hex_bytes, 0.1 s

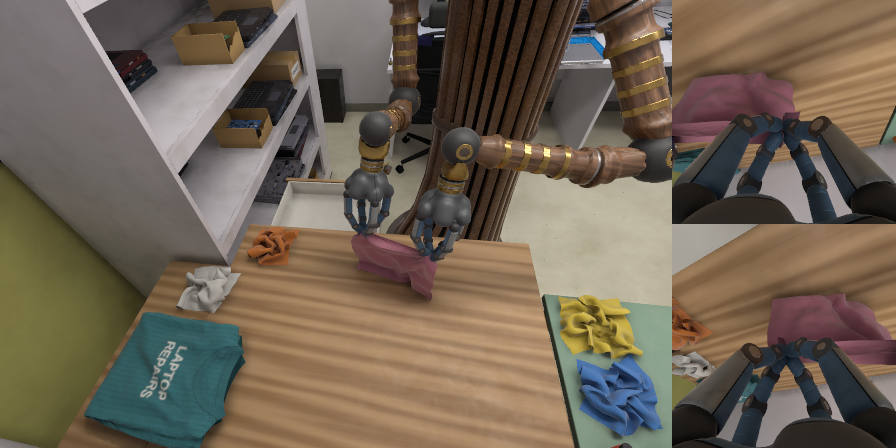R -3 734 635, -17 94 -29, 24 -25 -94, 6, tips 0 -7 179, 13 2 176, 1 18 177, -9 3 178. L 172 733 533, -17 94 -30, 96 23 18, 6, tips 0 10 178, 15 -1 178, 0 -15 176, -14 -3 179. Base. Camera 1699, -8 74 66, 99 11 0

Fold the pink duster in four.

7BA85487D826823801FFF8008008008008008008008008008008008007A27B387B7CF829805FFF800800800800800800800800800800800800800800800
